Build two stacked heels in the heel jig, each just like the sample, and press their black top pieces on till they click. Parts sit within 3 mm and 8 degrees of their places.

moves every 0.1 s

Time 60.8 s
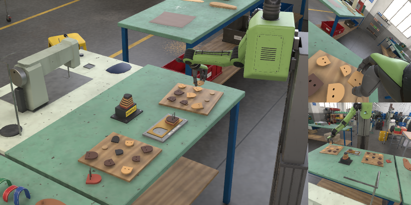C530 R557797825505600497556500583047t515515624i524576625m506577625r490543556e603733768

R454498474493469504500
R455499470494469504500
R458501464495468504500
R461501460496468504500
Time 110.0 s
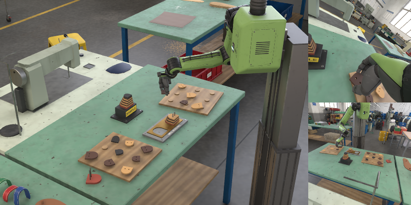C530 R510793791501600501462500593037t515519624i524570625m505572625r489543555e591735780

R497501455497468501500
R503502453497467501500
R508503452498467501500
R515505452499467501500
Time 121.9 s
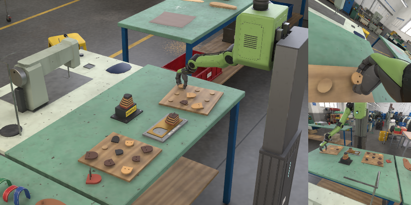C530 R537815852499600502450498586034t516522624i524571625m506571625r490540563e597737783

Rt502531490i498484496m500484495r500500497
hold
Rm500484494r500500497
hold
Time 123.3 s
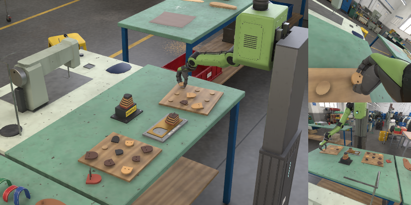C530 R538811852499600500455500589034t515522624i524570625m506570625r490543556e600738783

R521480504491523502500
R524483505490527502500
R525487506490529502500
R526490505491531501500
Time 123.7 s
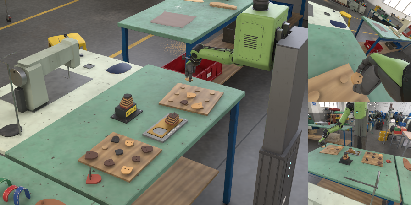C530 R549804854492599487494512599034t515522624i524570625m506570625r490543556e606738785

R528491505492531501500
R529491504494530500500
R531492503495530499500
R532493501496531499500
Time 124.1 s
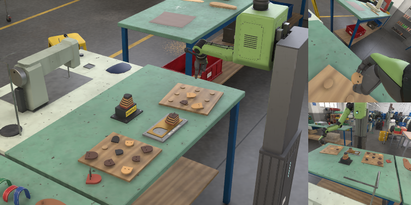C530 R561801855485598484539521590034t515522624i524570625m506570625r490543556e610737787

R533493500498532498500
R533493498498531497500
R534493496499531496500
R535493494501531495500
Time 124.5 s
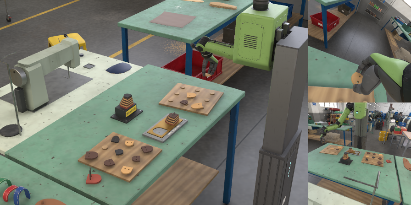C530 R575798854483598490576519562034t515522624i524570625m506570625r490543556e614737789

R536494492502530494500
R536495490502530493500
R536495487503530491500
R535493486504529490500
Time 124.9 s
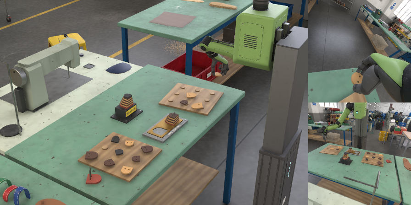C530 R591796850492600501597507522034t515522624i524570625m506570625r490543556e619737790

R530493487505524491500
R521493491504518493500
R512495495502510496500
R505498498501504498500
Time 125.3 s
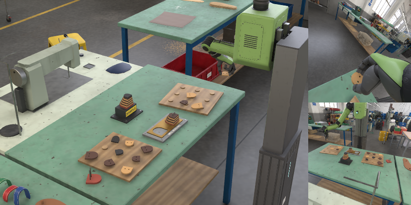C530 R599793847501600507600499500034t515522624i524570625m506570625r490543556e622737790

hold
hold
hold
B499500502
B497500508
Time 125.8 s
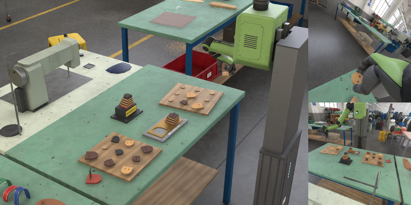C530 R599793847502600507600498500034t515522624i524570625m506570625r490543556e622737790

B494500518
B491500528
B487500538
R499499499 B484499546
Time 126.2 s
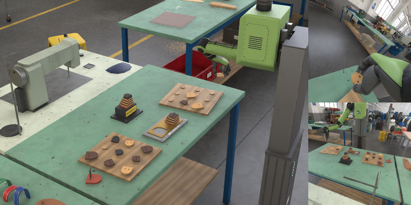C530 R589793843501600507600498509034t515522624i524570625m506570625r490543556e618737788

B482499554
B479499560
R500500499 B477499566
B475498573
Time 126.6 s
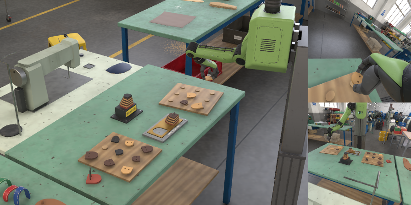C530 R570793831500600507596498527034t515522624i524570625m506570625r490543556e609737783

B474498577
B472498579
B472498582
R500500500 B471497584
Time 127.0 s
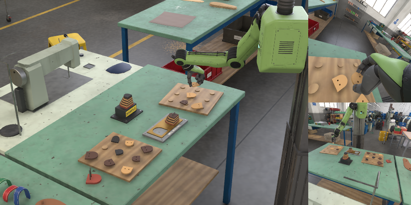C530 R550793811498600507587498549034t515522624i524570625m506570625r490543556e599737774

B471497584
B471497581
B473498577
B474498574
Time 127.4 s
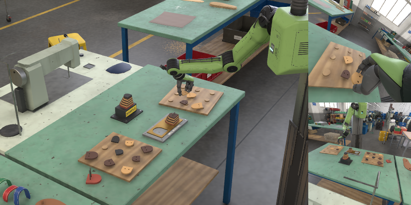C530 R534793787497600506573498568034t515522624i524570625m506570625r490543556e591737763

B475498571
Rt501531490m499485495r500501500 B477498566
B479498559
B481498552
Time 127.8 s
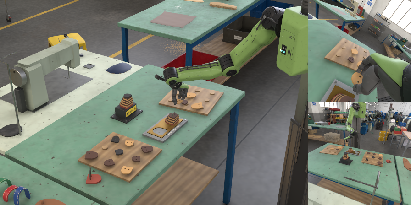C530 R526793765496600505558498581034t514522624i524570625m506571625r490543556e586737752

B484499543
R500500501 B488499534
B491499527
B494499519
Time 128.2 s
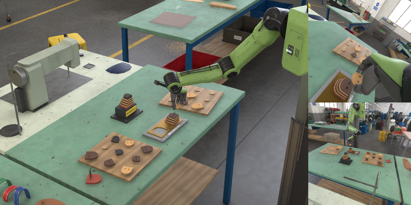C530 R524793754495600505550498587034t514522624i524570625m506571625r490544556e585737746

B497499509
R500500500
hold
hold
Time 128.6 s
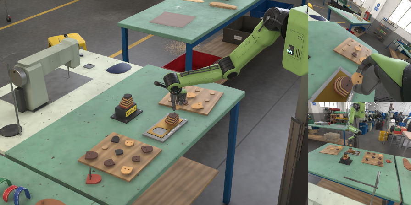C530 R524793753495600505549498587034t514522624i524570625m506571625r490544556e585737745

hold
R493507503499502498500 B500500500
R488514506497505496500
R490517504497504497500
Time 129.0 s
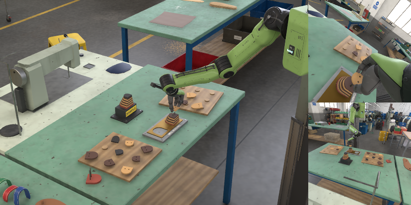C530 R521797755499600502553498585034t514522624i524570625m506571625r490544556e580734742

R495515501498502499500
R500508501
hold
R501500500
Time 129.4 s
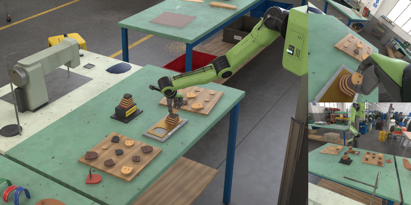C530 R521800755499600501554499584034t514522624i524570625m506571625r490544556e578733740

hold
hold
R499501500t504531490m500484494
R500503500499501499500
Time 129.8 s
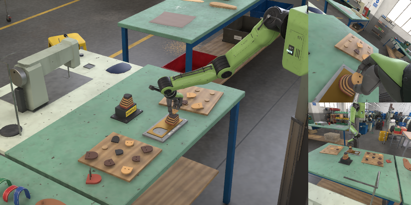C530 R520801755499600501554499584034t514522624i524570625m506571625r490544556e578733740

R500504500
R500503500
R500503500
R500503500
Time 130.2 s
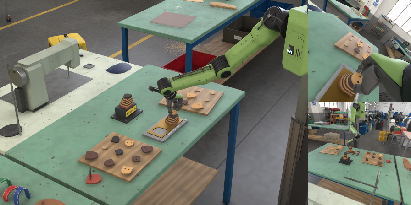C530 R520803755500600500554500584034t515522624i524570625m506571625r490544556e577733739

hold
hold
hold
R500505500500501501500
R500509499500501502500
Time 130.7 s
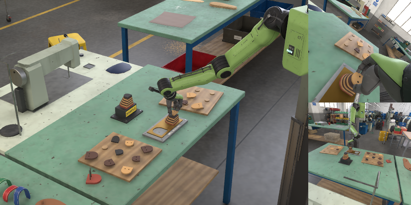C530 R520804755500600500555500584034t515522624i524570625m506571625r490544556e577733738

R500507499
hold
hold
R500500500t501516496i499492498m500492498
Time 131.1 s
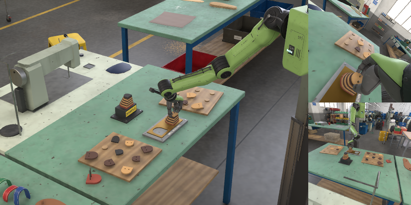C530 R520805755498600500555501583034t515522624i524570625m506570625r490544556e577733738

Rt499500500i500499500m500499500
Rt500499500i500502500m500501500
Rt500498500i500503500m500503500
Rt500497500i500504500m500504500
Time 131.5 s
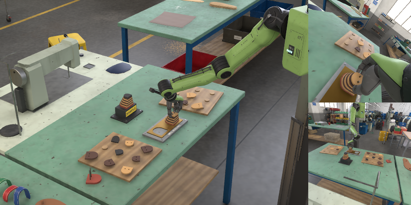C530 R520805755498600500555501583039t515519625i524572625m506573626r490544556e577733738

R500496499t500493500i500507500m500507500r500499502
R499477499502500499500t500495500m500505500r500499505
R500460499504499499500t500498500r500499505
R501469500503499499500i500501500r500499505
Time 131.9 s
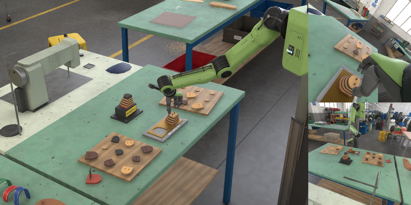C530 R520796754499600503555498584050t515514624i524579625m506579626r490542560e578733741

R502488500501500499500r500499505
Rr500498504
Rr500499503
B501500499
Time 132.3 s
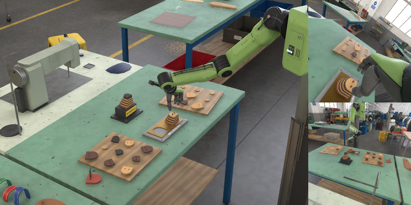C530 R520793755500600504555497584050t515514625i524579625m506579626r490540565e578733742

B505500490
B513500474
R499501501 B521499457
R498502501 B528499446
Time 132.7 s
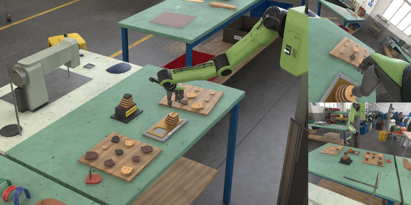C530 R522793763500600504561497579050t515514625i524579625m506579626r490541566e578733746

B531498440
B532498438
R501500501 B529499444
B523499456
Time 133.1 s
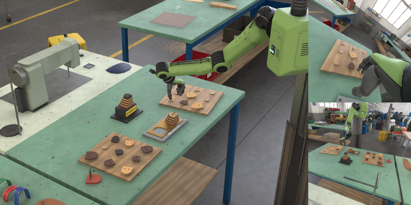C530 R524794783501600504574497567050t515514625i524579625m506579626r490541566e577733755

R501499500 B515500469
R501498499 B506500486
R501498498
hold
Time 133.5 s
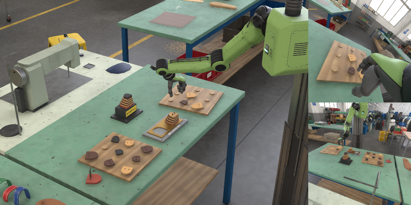C530 R525793788501600503577497563050t515514625i524579625m506579626r490541566e577733758

hold
hold
hold
R511515515501495499500
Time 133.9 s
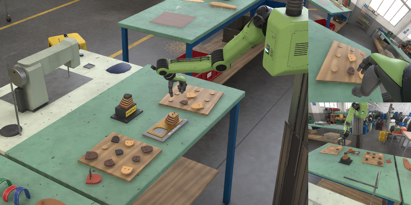C530 R526793788501600504578497563050t515514625i524579625m506579626r490541566e577733758

R523529531501490498500
R528534537501488498500
R525531534501488499500
R516519521501492499500
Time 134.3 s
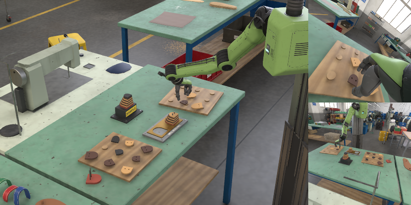C530 R536806802503600505566494575050t515514625i524579625m506579626r490541566e585735763

R506506507
R500500499
hold
hold
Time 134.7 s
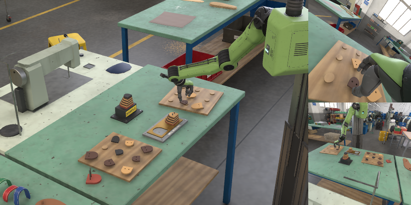C530 R537808804503600506564494576050t515514625i524579625m506579626r490541566e587735764

hold
R501509499499500501500
R501517499498500502500
R500517499498501501500
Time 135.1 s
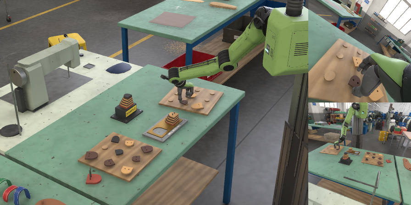C530 R538812804502600504564495576050t515514625i524579625m506579626r490541566e586735763

R500513500498501500500
R499507500
R500502500
R500500500500500500500
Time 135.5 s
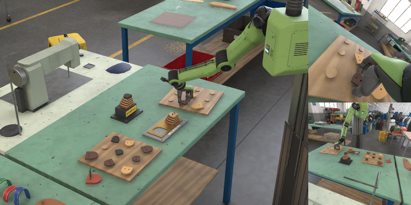C530 R537815804502600502565497576050t515514625i524579625m506579626r490541566e583735762

hold
hold
Rt500504500i500496500m500495500
Rt500505500i500495500
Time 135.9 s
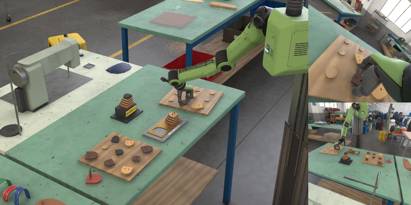C530 R538815804502600502565497576046t515516625i524577625m506576626r490541566e583735762

Rt500505500i500495500m500495500
Rt500505500i500495500m500494500
Rt500504500i500495500m500495500
Rt500504500i500495500m500494500
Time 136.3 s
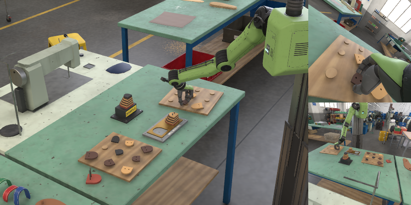C530 R538815804502600502565497576035t515521625i524571625m506570626r490541566e583735762

Rt500501500i500495500m500499500
Ri500499500m500499500
Rt501513497i499495498m500494497r500500499
Rt502525493i498490497m500489495r500500497
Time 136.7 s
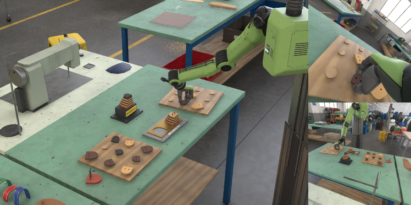C530 R538815804502600502565497576032t515522624i524569625m506568625r490541565e583735762

Rm500489496
R500497500i499489498r500500497
R500483499502500499500r500500497
R500471499504500498500i499488497m500489496
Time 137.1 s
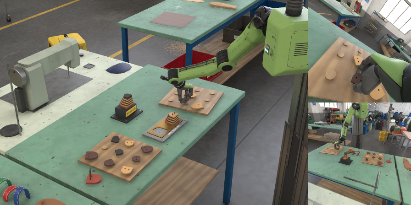C530 R537811804503600504565495576030t515523624i524569626m506569625r490541561e584735762

R501478499503500498500t502524493m500488495r500500497
R501492500t502527492i498486496m500486495
Rt503528491r500501497
R499500500m499486495
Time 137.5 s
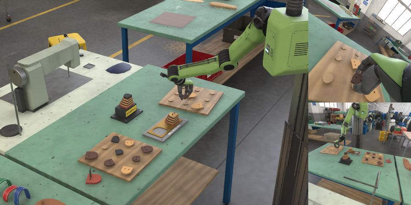C530 R538807804504600506565493576030t515523624i525568625m507568625r490541558e587735764

Ri497486496r500501498
hold
B500500505
Rr500501499 B500500519
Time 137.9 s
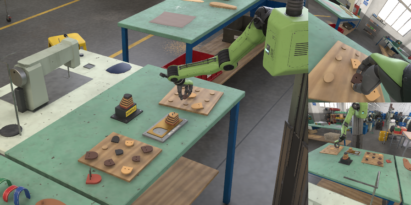C530 R537807803504600506564493576030t515524624i524568625m505568625r490542557e586735764

B500500538
B500500552
R499499498 B500500559
R500499498 B500500559
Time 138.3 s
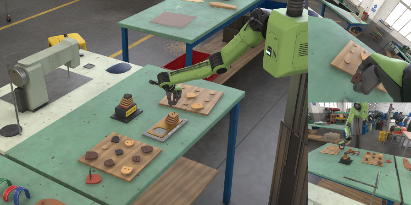C530 R519807784503600507552493585030t515523624i524568625m505568625r490543556e576735755

B500500551
B500500535
B500500516
R501501502
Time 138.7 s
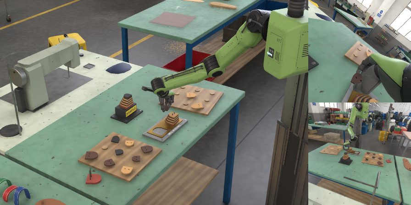C530 R511807772503600507544493590030t515523624i524568625m505568625r490543556e568735747

R500501502
hold
hold
hold
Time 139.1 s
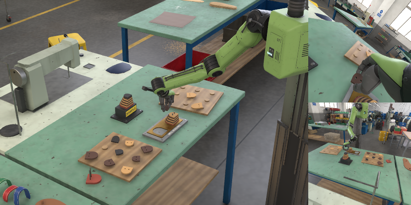C530 R511807773503600507544493589030t515524624i524568625m505568625r490543556e568735747

R500490501501498500500
R499480503502493500500
R496474507503483501500
R495474508503474502500t502530490i498485495m500486495
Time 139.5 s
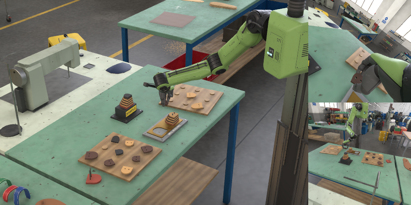C530 R510798775500599510528490596030t515524624i524568625m505568625r490543556e573735753

R496480503502469502500i498484495
R496487497501468501500
R499493491501468500500
R503497486500467500500
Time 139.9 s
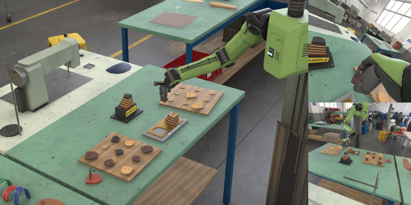C530 R509793774494599511480488597030t514524624i524568625m506568625r490543556e585732765

R507501481500467499500
R511503477499468497500
R516505473499468497500
R520507470498468496500
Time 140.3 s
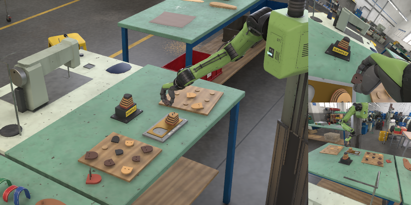C530 R514794763493600507436491576030t514524624i524568625m506568625r490543556e595728774

R520512471498472496500
R517515475497477496500
R511514485497487498500
R504511494498496499500
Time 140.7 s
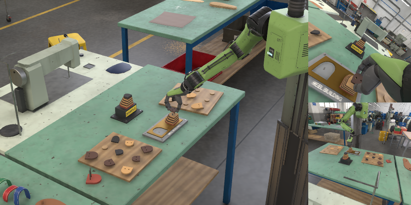C530 R520799755497600502417496556030t514524624i524568625m506568625r490543556e603726777

hold
hold
hold
R501502500500501499500
R500504499500502499500
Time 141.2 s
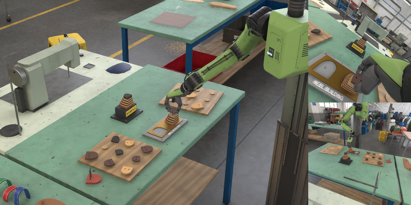C530 R520801755497600502417497556030t514524624i524568625m506568625r490543556e603728776

R500504499
R500502500
R500502500
R500502500
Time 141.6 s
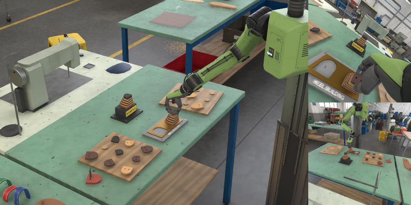C530 R520802755498600501418498557030t514524624i524568625m506568625r490543556e603729774

R500502500500500500500
R500502500
hold
Rt504530490
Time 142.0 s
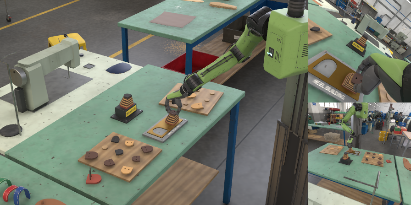C530 R520803755498600501418498557030t514524624i524568625m506568625r490543556e603729774

hold
hold
R500501500
R500501500500499500500
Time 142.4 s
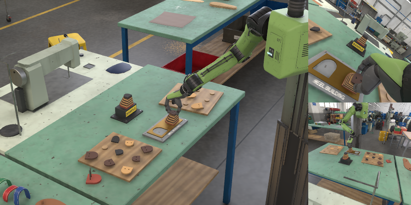C530 R520803755498600501418498557030t515523624i524568625m506568625r490543556e603729774

hold
hold
Rt503523493i498488496m500489496
Rt501508498i499496499m500496499
